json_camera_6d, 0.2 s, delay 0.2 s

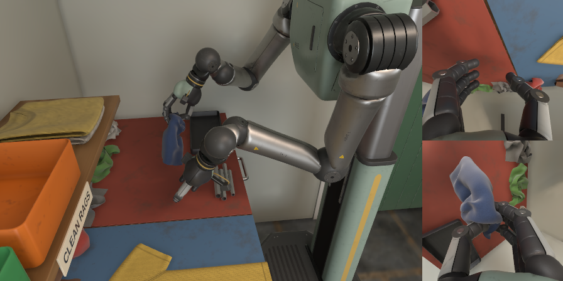R -133 -74 1050, -53 73 44, -85 -47 -24, 0, tips 0 -4 142, 23 1 144, 0 13 148, -23 1 143. L -80 144 899, -44 60 67, -43 52 -74, 49, tips 0 34 145, 23 -32 146, 0 -33 146, -23 -33 146. Base. Camera 1511, -3 -84 -54
{"right": {"position": [-0.133, -0.074, 1.050], "rotation": [-0.034, 0.497, -0.867, -0.849, -0.472, -0.237], "gripper": 0.000, "thumb": [0.000, -0.004, 0.142], "index": [0.023, 0.001, 0.144], "middle": [0.000, 0.013, 0.148], "ring": [-0.023, 0.001, 0.143]}, "left": {"position": [-0.080, 0.144, 0.899], "rotation": [0.792, 0.610, -0.028, -0.428, 0.522, -0.738], "gripper": 0.049, "thumb": [0.000, 0.034, 0.145], "index": [0.023, -0.032, 0.146], "middle": [0.000, -0.033, 0.146], "ring": [-0.023, -0.033, 0.146]}, "base": [0.000, 0.000, 0.000]}

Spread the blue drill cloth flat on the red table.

{"right": {"position": [-0.137, -0.083, 1.041], "rotation": [0.121, 0.603, -0.788, -0.806, -0.403, -0.433], "gripper": 0.000, "thumb": [0.000, 0.005, 0.137], "index": [0.023, -0.001, 0.143], "middle": [0.000, 0.000, 0.143], "ring": [-0.023, -0.001, 0.143]}, "left": {"position": [-0.080, 0.144, 0.899], "rotation": [0.792, 0.610, -0.028, -0.427, 0.522, -0.738], "gripper": 0.049, "thumb": [0.000, 0.034, 0.145], "index": [0.023, -0.032, 0.146], "middle": [0.000, -0.032, 0.147], "ring": [-0.023, -0.032, 0.146]}, "base": [0.000, 0.000, 0.000]}
